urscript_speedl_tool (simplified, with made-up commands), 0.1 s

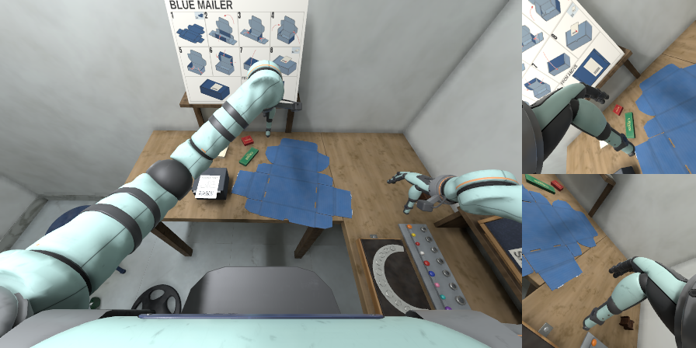R 402 469 270, 0 100 0, 0 0 100, 81, tips 13 -10 103, 18 89 104, 3 90 105. L 22 379 481, 0 100 0, 0 0 -100, 81, tips 13 10 103, 18 -89 104, 3 -89 105. Base. Head 0 52. Camera 661, 0 80 59, 100 0 0

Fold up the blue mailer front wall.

right: speedl(in_tool([-0.013, 0.009, 0.008, 0.00, 0.00, 0.00]), a=5)
right: rq_move(0)
right: set_thumb([0.000, 0.000, 0.000])
right: set_index([0.000, 0.000, 0.000])
right: set_middle([0.000, 0.000, 0.000])
left: speedl(in_tool([0.014, -0.010, 0.005, 0.00, 0.00, 0.00]), a=5)
left: rq_move(0)
left: set_thumb([0.000, 0.000, 0.000])
left: set_index([0.000, 0.000, 0.000])
left: set_middle([0.000, 0.000, 0.000])
set_base([0.000, 0.000, 0.00])
set_head([0.00, 0.00])
